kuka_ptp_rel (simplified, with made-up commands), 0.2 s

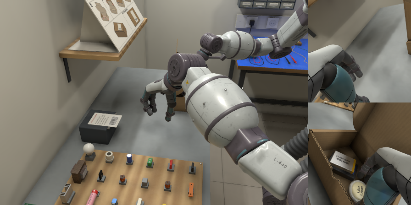R joints 31 41 -34 122 43 -67 -1, 536 -109 823, 0 1 -100, 68 73 1, 63, tips 22 15 153, 30 99 155, 5 98 154. L joints 27 56 -18 130 45 -72 24, 555 268 934, -1 0 -100, -94 34 1, 50, tips 21 -23 154, 30 -94 154, 6 -93 155. Torso joints 514. Base. Camera 300 970 1467, 31 -78 -55, -93 -36 -1

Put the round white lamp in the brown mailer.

R: PTP_REL {A1 0.03, A2 0.02, A3 0.02, A4 0.10, A5 0.02, A6 -0.08, A7 0.06}
R: GRIP(67.0)
R: SET_thumb({thumb_x -0.7, thumb_y -1.1, thumb_z 0.0})
R: SET_middle({middle_x 1.0, middle_y 1.1, middle_z 1.1})
L: GRIP(49.9)
